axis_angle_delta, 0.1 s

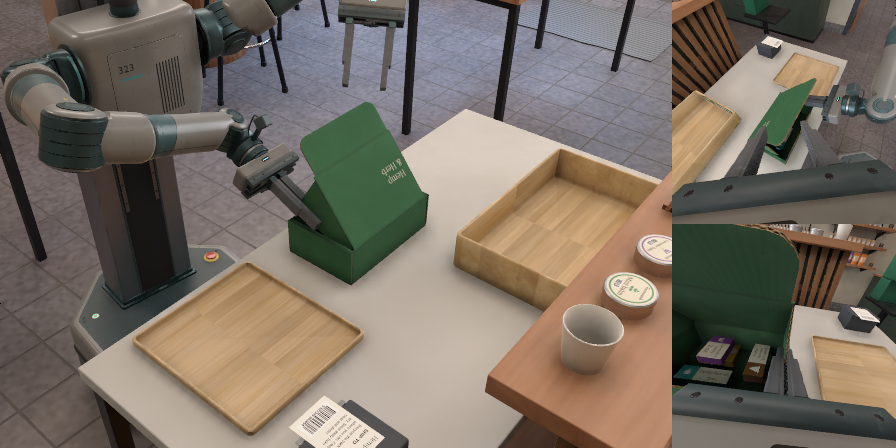R 672 21 103, 90 13 -43, 15 -99 1, 2. L 597 213 300, 40 -50 -77, -73 -68 6, 62. Base. Camera 1516 -673 927, -60 53 -61, 66 75 -1

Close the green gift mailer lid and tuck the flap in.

right position: 0.0 0.0 0.0; rotation: 0.52 -0.82 -0.23 0.2; gripper: 0.0
left position: 3.4 -2.9 0.5; rotation: -0.05 0.16 -0.99 12.7; gripper: 6.4
base: 0.0 0.0 0.0
